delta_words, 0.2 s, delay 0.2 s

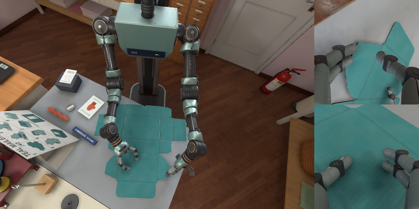R -86 893 56, 53 57 -63, -70 -13 -70, 49, tips 0 -33 145, 12 33 146, -12 33 146. L 131 872 5, -45 77 -45, -70 -62 -36, 33, tips 0 24 145, 12 -22 147, -12 -30 148. Base. Camera 914, 6 90 44, 100 -7 0

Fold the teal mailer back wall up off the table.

R down 18 away 1 tipleft 2 open 6t500495502i500499500m500499500 L left 8 up 7 near 1 tipleft 1 close 16t500500500i500500500m500520495 B500500500
